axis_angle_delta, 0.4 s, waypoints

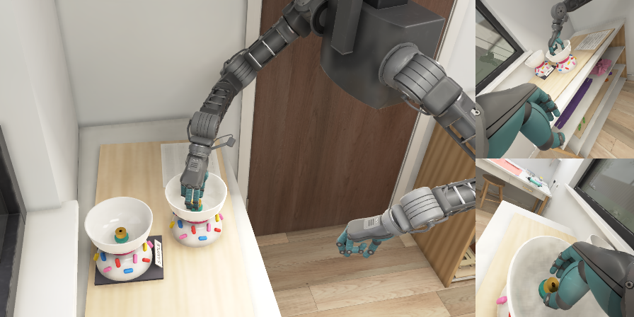R 576 39 134, 1 0 -100, 70 71 1, 37, tips 15 21 124, 23 73 126, 6 73 126, -10 40 66. L 320 448 212, 0 0 -100, -77 64 0, 30, tips 15 -25 124, 23 -69 126, 6 -69 125, -10 -40 66. Base. Camera 1007 1047 1183, -38 -68 -63, -89 45 4

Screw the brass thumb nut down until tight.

right position: 0.0 0.0 -0.3; rotation: 0.10 0.00 0.99 4.7; gripper: 3.7; thumb: 0.0 0.0 0.0; index: 0.0 0.0 0.0; middle: 0.0 -0.1 0.0; ring: 0.0 0.0 0.0
left position: 0.0 0.0 0.0; gripper: 3.0; thumb: 0.0 0.0 0.0; index: 0.0 -0.1 0.0; middle: 0.0 -0.1 0.0; ring: 0.0 0.0 0.0
base: 0.0 0.0 0.0
